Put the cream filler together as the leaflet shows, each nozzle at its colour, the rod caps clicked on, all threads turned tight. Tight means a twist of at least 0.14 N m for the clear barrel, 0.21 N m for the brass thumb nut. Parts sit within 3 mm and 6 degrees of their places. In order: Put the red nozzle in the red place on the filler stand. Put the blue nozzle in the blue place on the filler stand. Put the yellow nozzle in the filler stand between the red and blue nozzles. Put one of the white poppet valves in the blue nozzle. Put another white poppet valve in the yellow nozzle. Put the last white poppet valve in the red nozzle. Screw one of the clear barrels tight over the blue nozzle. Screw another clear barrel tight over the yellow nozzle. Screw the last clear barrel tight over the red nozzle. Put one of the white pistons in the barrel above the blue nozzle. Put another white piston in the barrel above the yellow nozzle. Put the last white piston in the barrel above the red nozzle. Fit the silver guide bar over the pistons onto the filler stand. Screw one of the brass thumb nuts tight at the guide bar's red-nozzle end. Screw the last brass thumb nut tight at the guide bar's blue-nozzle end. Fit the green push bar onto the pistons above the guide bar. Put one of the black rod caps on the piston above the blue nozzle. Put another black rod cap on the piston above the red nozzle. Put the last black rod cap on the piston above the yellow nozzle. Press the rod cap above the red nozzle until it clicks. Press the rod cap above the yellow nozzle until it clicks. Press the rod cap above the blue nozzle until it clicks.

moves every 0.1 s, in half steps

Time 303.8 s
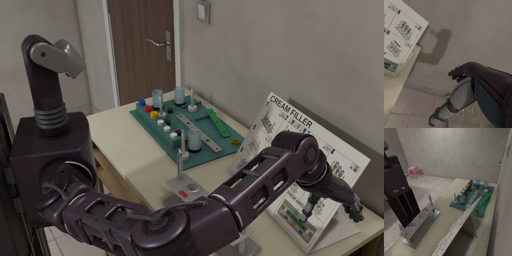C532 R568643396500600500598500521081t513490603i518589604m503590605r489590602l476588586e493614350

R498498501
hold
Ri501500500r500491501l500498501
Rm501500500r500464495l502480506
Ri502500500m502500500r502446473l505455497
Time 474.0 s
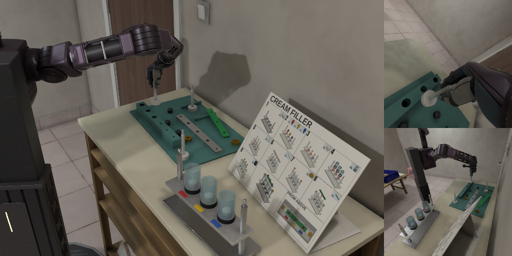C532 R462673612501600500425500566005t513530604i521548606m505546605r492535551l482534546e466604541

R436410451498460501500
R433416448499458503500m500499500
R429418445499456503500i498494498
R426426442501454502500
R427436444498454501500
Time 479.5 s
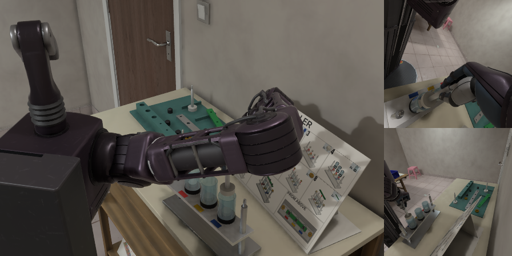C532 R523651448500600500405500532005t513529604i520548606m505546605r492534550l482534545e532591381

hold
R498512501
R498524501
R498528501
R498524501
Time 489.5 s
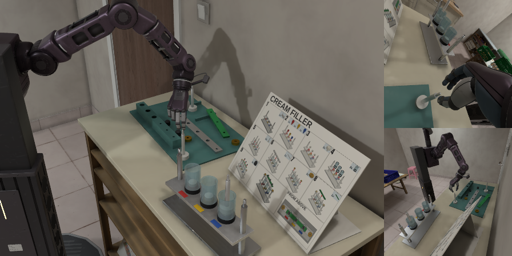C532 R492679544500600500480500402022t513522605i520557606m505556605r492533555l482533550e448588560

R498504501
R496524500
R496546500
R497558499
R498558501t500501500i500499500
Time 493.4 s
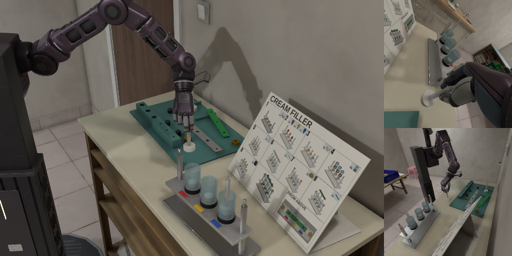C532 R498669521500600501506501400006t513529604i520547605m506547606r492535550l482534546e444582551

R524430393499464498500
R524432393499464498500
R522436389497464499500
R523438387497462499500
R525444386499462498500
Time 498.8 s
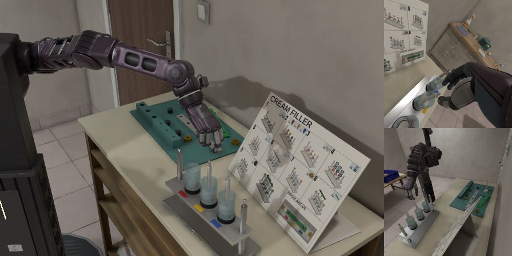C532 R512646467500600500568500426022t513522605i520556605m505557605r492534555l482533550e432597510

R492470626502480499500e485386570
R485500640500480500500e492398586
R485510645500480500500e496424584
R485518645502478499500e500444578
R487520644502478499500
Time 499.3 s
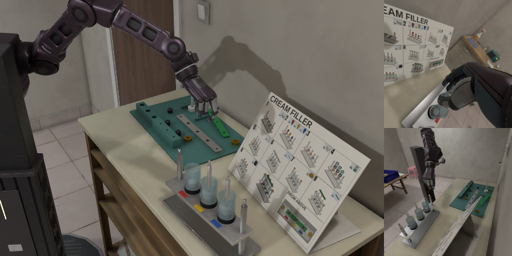C532 R510644500500600499579500439022t513522605i520556605m505557605r492534555l482533550e430574529

R487524644502478499500
R489526643503478501500
R489528643503478501500
R489530643500478500500
R490530640500478500500
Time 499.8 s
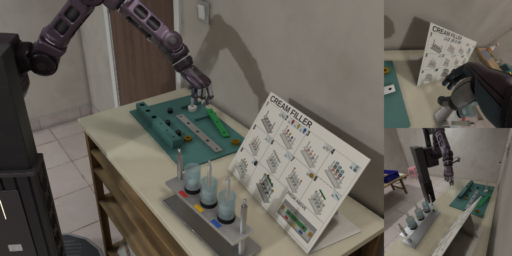C532 R507651534500600499589500455022t513522605i520556605m505557605r492534555l482533550e431567552

R488532641502478499500
R488532641503478501500
R489534638502478499500
R489534638502478499500
R487536639500478500500
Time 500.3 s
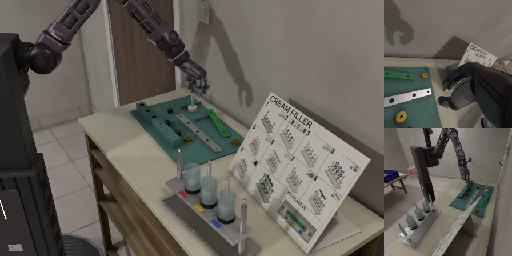C532 R505659568500600500596500472022t513522605i520556605m505557605r492534555l482533550e432570576

R487536639501478502500
R488536637503478501500
R490536636502478499500
R489536634502478499500
R487538635502478499500
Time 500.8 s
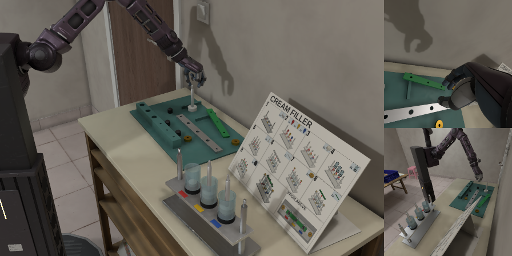C532 R502669602500600499599500490022t513522605i520556605m505557605r492534555l482533550e431578595

R489540634500478500500e500552560
R489544634500480500500
R488544623502482499500
R491528579502488499500
hold
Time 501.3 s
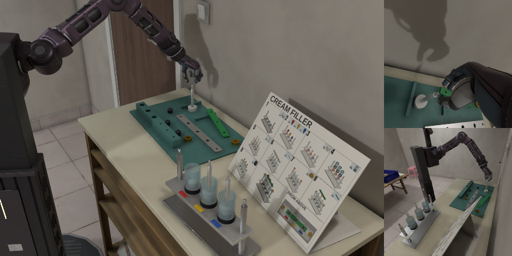C532 R500679632500600499600500505022t513522605i520556605m505557605r492534555l482533550e430591608

hold
R498496496
R499498498
hold
R499512498
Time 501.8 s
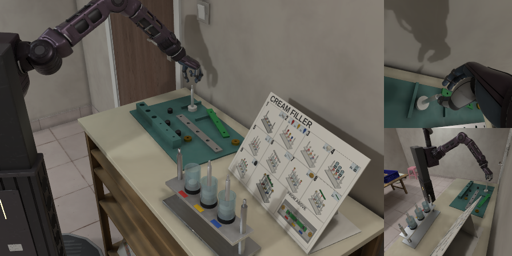C532 R500679633500600500600500506022t513522605i520556605m505557605r492534555l482533550e431591608

R497534495
R497554495
R498560496
R499550498t500503500i500498500m500499500
R499534498t500507498i499497499m500497499r500500498l500500499
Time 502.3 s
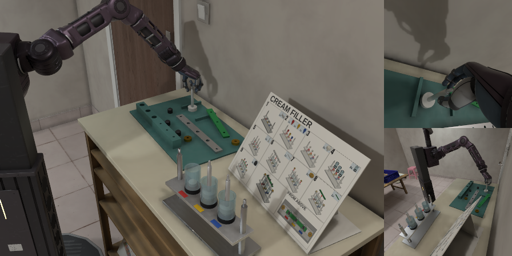C532 R500691632500600499600500506021t513522605i520556605m505557605r492534555l482533550e432600612

R497516499t500503500i500498500m500499500r500500501l500500501
Rt500505499i499497499m500497499r500500499l500500499
R497500499t500499500i500500501m501500500r500500501l500500501
Rt500504499i500498499m500497499r500500498l500500499
Rt500502501i500496501m500497501r500500501l500500501
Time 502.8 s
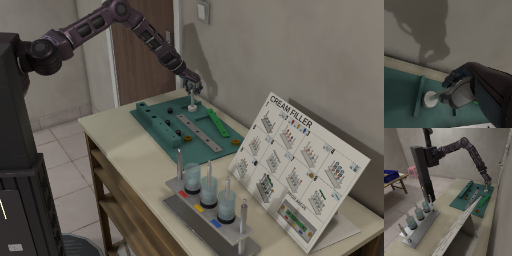C532 R500693632500600500600500506012t513528603i520552605m505553604r492534554l482533549e432602613

Rt500502501i500495500
Rt500502501m500497501
Rt500504500i500494500m500495500
Rt500505500i500495500m500494500
Rt500500499i500494500m500500499
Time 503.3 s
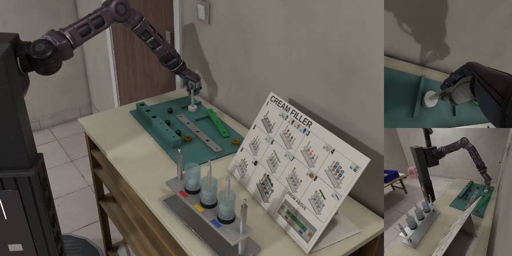C532 R500693632500600500600500506005t513530605i520546606m505550606r492534556l482533550e432602613

Rt500505498i500498499m500498498
Rt500508497i499498498m500496497r500500498l501500498
Rt500507498i499500498
Ri500500499m500496499r500500497
Rl500500498
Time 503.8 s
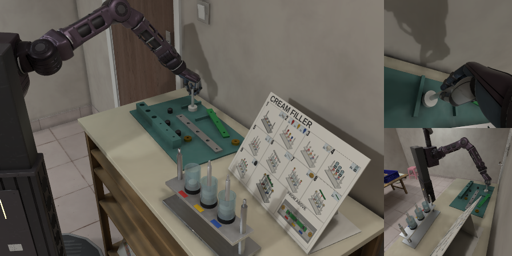C532 R500693632500600500600500506004t513531604i520545605m505550606r492534553l482533548e432602613

Rr500500498
Rt500505499m500495498r500501498l500500498
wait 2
R498498496
R497498495
hold
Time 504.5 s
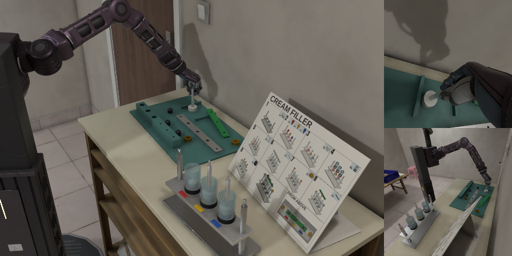C532 R500693632500600500600500506004t513531605i520545605m505550606r492535551l482533546e432602613

hold
R499500498t500506498l500501500
Ri499498499
R497496495r500500499
R499468465500508500500
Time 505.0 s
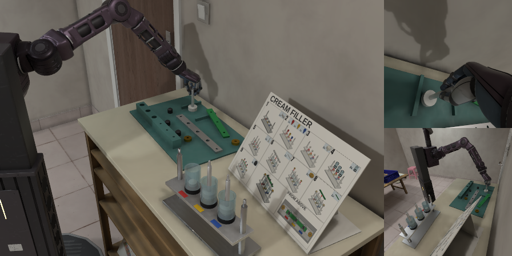C532 R500693631500600500600500506004t513531604i520545605m505550606r492535551l482534546e432602613

R499438428500516500500
R497422397502524499500
R498424384500528500500
R498432381500530500500
R500438380500530500500t500507498m500495498
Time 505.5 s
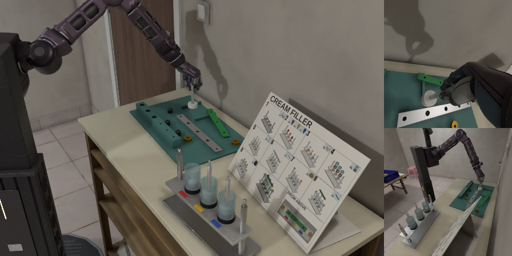C532 R500676606500600501599500484004t513531604i520545605m505550606r492535550l482534546e430585604

R499440378500530500500l500500499
R499442377498530501500
R498444375498530501500
R497446377498530501500
R497448377500530500500
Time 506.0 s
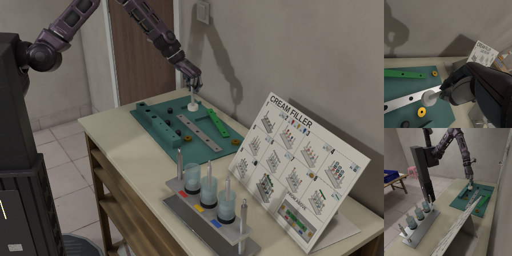C532 R501662575500600501592501460004t513531604i520545605m505550606r492534550l482534545e430572588

R499450377500530500500e499472434
R499452372498532501500e499476434
R498452375497532499500e500480431
R498454375497530499500e499484428
R499456374499530498500
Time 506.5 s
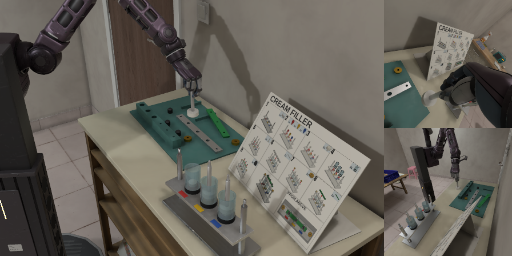C532 R501651544500600501578501438004t513531604i520545605m505550606r492534550l482534545e429565570

R499460372500532500500
R499462372498532501500
R499464372498532501500
R498468375497532499500
R499474372497532499500
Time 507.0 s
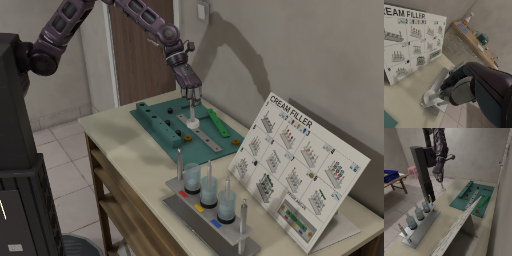C532 R501643515500600501560501420004t513531604i520545605m505550606r492534550l482534545e429565551

R499480372497532499500i500499500r500501499
R500492369499532498500
R499508372499532498500e530552437
R498540390497528499500
R500568416498522501500
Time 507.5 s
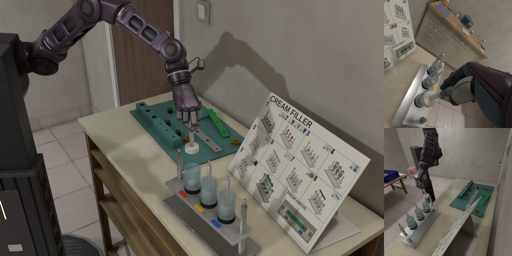C532 R501646481500600501536501407004t513531604i520545606m505550606r492535549l482534545e434576534

R500558453
R501526484497504499500
hold
hold
hold
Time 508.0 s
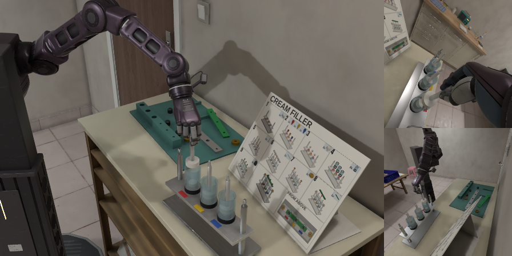C532 R501651477500600500532500405004t513531604i520545606m505550606r492535549l482534545e438582531

hold
hold
R497498504
hold
hold
hold
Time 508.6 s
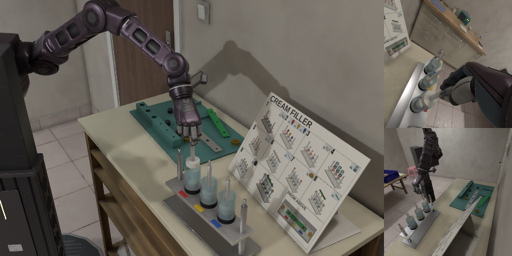C532 R501652477500600500532500405004t513531604i520545606m505550606r492535549l482534545e438582531

R497510504
R497522504
R497528504
R498524501
R496514502
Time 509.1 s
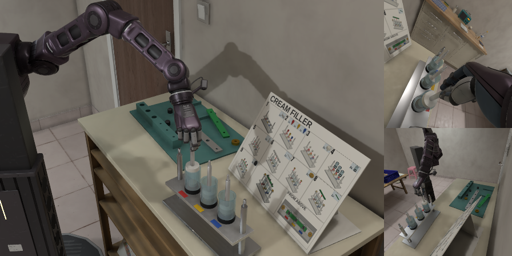C532 R501657477500600500532500405004t513531604i520545606m505550606r492535549l482534545e439584531

hold
hold
R497498504
hold
hold
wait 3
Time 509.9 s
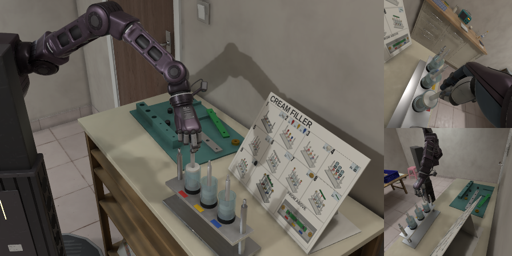C532 R501657477500600500532500405004t513531604i520545606m505550606r492535549l482534545e440584531

R495518503
R495538503
R495548503
R499540503
R496524502
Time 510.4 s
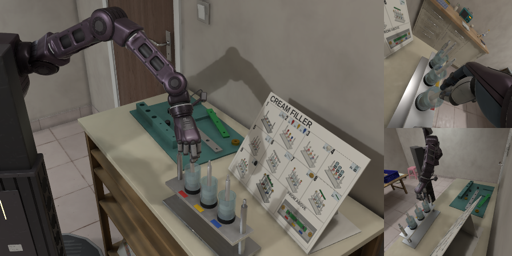C532 R501666477500600500532500405004t513531604i520545606m505550606r492535549l482534545e442588531

R497512504t500505499i500499500
R496502502t500502500i500499500m500498500
Rt500499500i500501500m500501500
Rt500497500i500504500m500504500
Rt500495500i500506500m500506500
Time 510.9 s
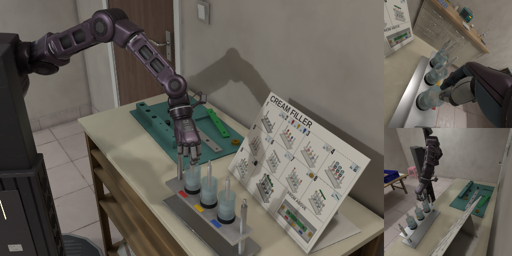C532 R501667477500600500532500405008t513529605i520547606m506552606r492535549l482534545e443589531

Rt500491500i500514500m500509500r500500502l500499502
Rt500493500i500509500m500504500r500500503l500499503
Rt499496500r500499505l500499503
Rl501500503
Rm500499500r500499503
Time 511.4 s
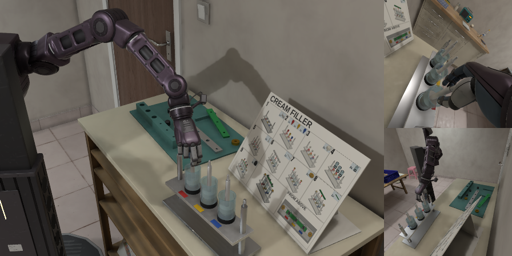C532 R501667477500600500532500405023t512522605i520557606m506558606r492534554l482533549e443589531

R496490502
R496446502l500500501
R497400508500498500500
R499396534500486500500
R499430567500470500500t500495500i500504500m500504500
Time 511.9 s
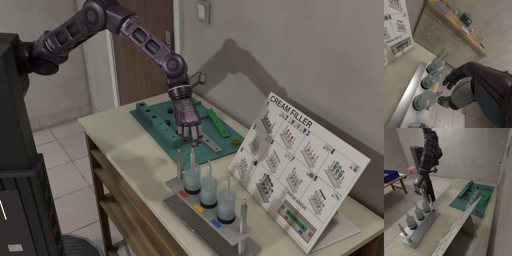C532 R501651481500600500538500407023t512522605i520557606m505557606r492534555l482533550e438581532

R503484598500454500500t500490500i500510500m500509500
R506526619500444500500
R508552627500438500500m500506499
R507558630502436499500
R504562629502438499500
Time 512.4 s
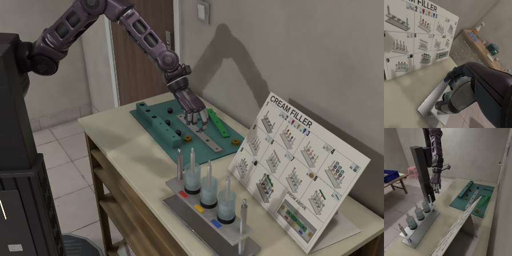C532 R503659510500600500577500436042t512512605i520567606m506566605r492534555l482533550e435573542

R503564627502440499500
R503566627500440500500
R506566624500440500500
R505568622500440500500e533538546
R503568623503440501500e533542537
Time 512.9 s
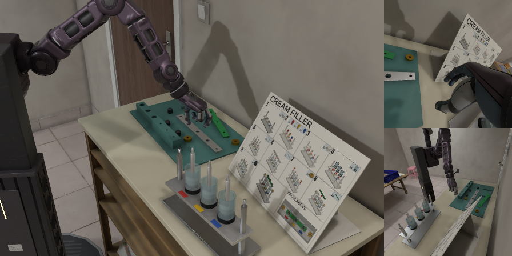C532 R504676540500600499598500482042t512512605i520567606m506567605r492534555l482533550e442578557

R503568623502442499500e532548535
R505570622502442499500e533554533
R507572621502442499500
R507572621500442500500
R505574617500444500500
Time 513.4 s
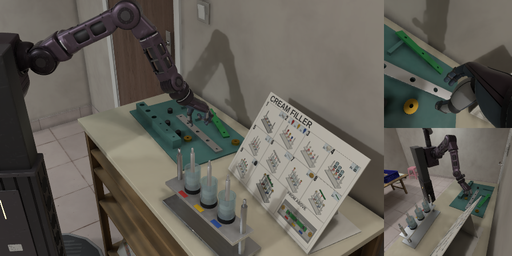C532 R506694570499600499595501532042t512512605i520567606m506567605r492534555l482533550e450591565

R503572607502448499500
R501548571502466499500
hold
hold
hold
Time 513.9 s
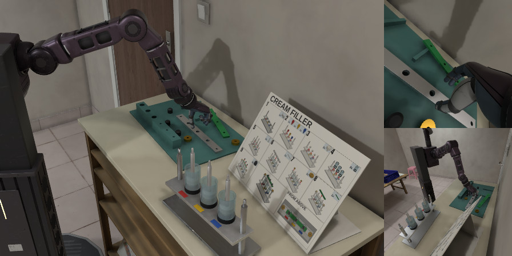C532 R507702582500600500587500550042t512512605i520567606m506567605r492534555l482533550e453600566

hold
hold
R498500501
R498500501
hold
R497500499
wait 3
R497524504
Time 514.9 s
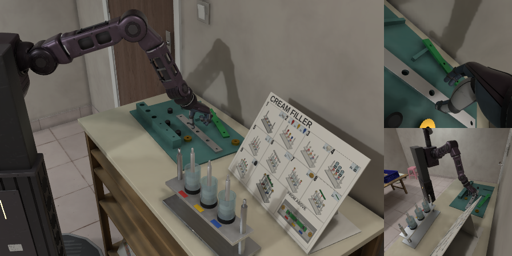C532 R507702581500600500587500550042t512512605i520567606m506567605r492534555l482533550e454601566

R497548504500498500500t500505500i500495500m500495501
R497550504
R498534501i500495500m500495500
R496514502t501509498i499496499m500497499l500500499
Rt500501500i500499500m500499500l500499500
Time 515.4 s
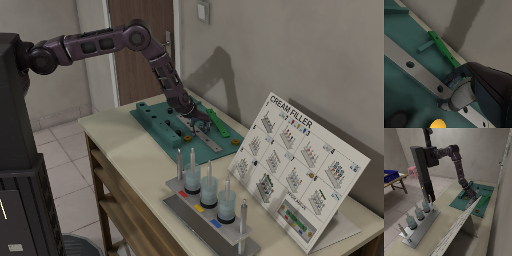C532 R507711582499600500586500550033t512517605i520562606m506562606r492534555l482533550e456609567

R496498502
Rt500498500i500495500m500495500
hold
Ri500494500m500494500l500501500
Rt501508499i500497499m500498499
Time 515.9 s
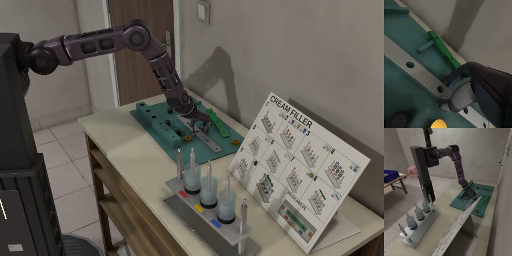C532 R507711582500600500586500550028t512516604i520557606m506557606r492534555l482533550e456609567

Rt502520495i499493498m499494497r500500498l501501498
Rt503530490i498489496m499490495
R498492501t503530489i498487495m499487494r500500497
R495452498500494500500i498485495m500486494l500500498
R491406495499486498500r500500498l500500498e481424478
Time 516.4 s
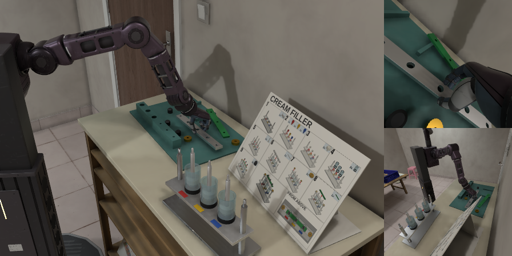C532 R507708582499600500586500551024t513520604i520557605m505557605r492534553l483533548e455606567

R488376493499482498500r500500498l500500498e468402466
R485368492500480500500r500500498l500500498e462404467
R487370491500480500500e457412485
R488372493500480500500t503529489r500500498l500500498e453418509
R486376493501482502500
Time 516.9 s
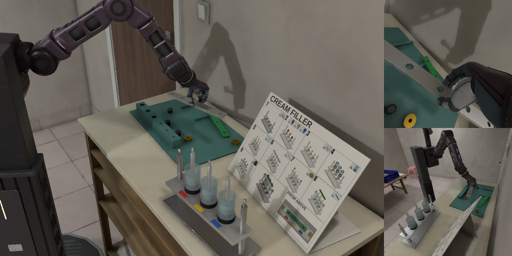C532 R504675579501600500575499566024t513520604i520557605m506557605r492534550l482533545e445583562

R487374495499482503500
R487374495498482501500r500501498l500501499
R488382494500482500500
R491422495500488500500
R495466498
